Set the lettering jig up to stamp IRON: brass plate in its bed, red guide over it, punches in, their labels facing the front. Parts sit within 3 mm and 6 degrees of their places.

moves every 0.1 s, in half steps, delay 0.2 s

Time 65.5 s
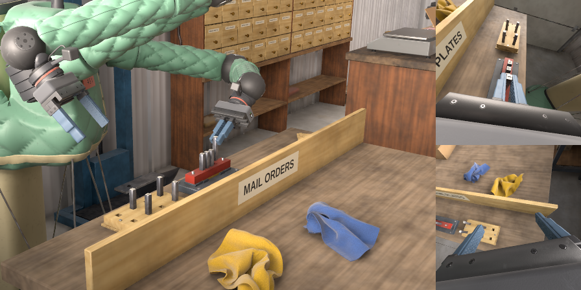C519 R438596546565574483478497402110e495524630 L499636652453557433419500558011e515615813

L498514500
L498522500
L498522502
L498524502
L498524502
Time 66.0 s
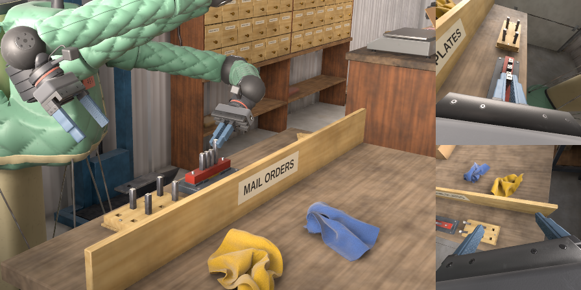C519 R438596546565574483478497402110e495524630 L499639651452557433419500558011e515617813

L498516502
hold
hold
hold
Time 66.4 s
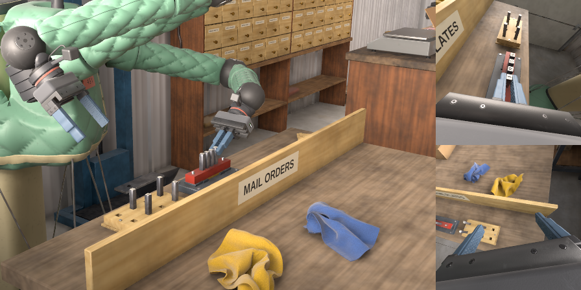C519 R438595546565574483478497402110e495524630 L499644652452557433419500558011e514620813

L498496502500500500511
hold
hold
hold
L498488502500500500518
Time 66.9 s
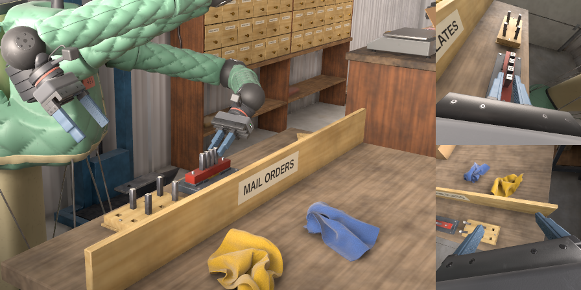C519 R438596546565574483478497402110e495524630 L499644652452557433419500558022e514620813

L499470504
L507450515
L519436531
L531430546
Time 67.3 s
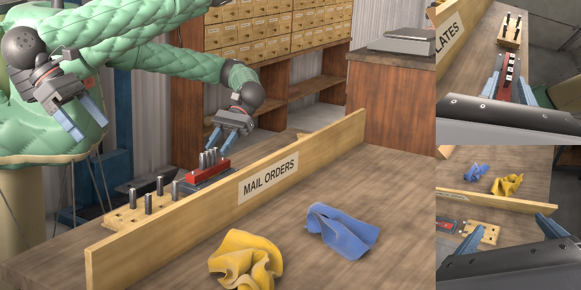C519 R438596546565574483478497402110e495524630 L499643652452557433419500558040e514619813

L537430557e491472541
L537434557e490472539
L536436551e491472535
L528444543e492480528
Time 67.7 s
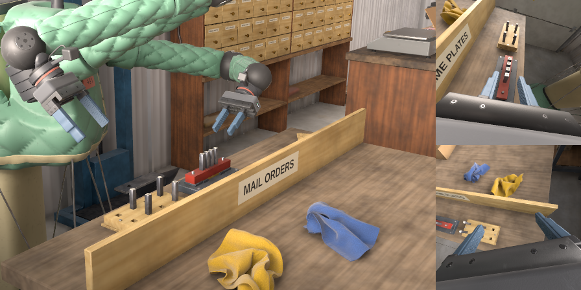C519 R438595546565574483478497402110e495524630 L505629660452557433419500558040e513613820

L519456531e495488515
L513472520e497496507
Le500506498
L498496502
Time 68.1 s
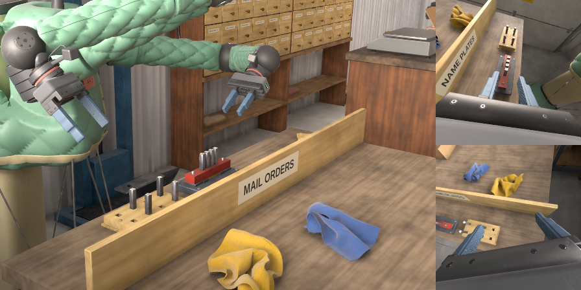C519 R438595546565574483478497402110e495524630 L511618668452557433419500558040e511607827

hold
hold
hold
hold
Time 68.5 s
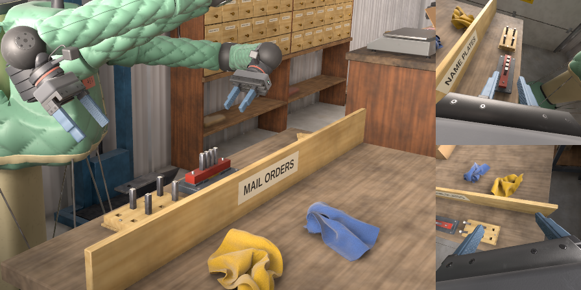C519 R438595546565574483478497402110e495524630 L512616670452557433419500558040e511607827

hold
hold
hold
hold
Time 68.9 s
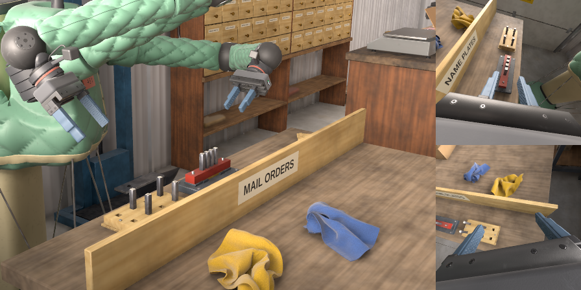C519 R438595546565574483478497402110e495524630 L512616670452557433419500558040e511607827

hold
hold
hold
hold
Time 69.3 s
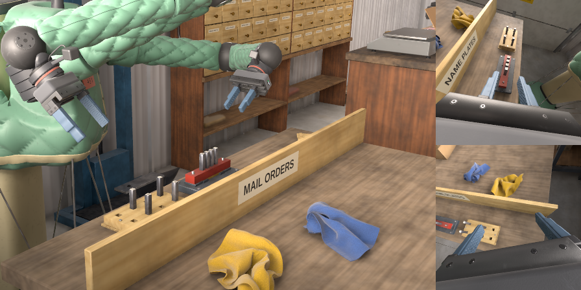C519 R438595546565574483478497402110e495524630 L512616670452557433419500558040e511607827

done
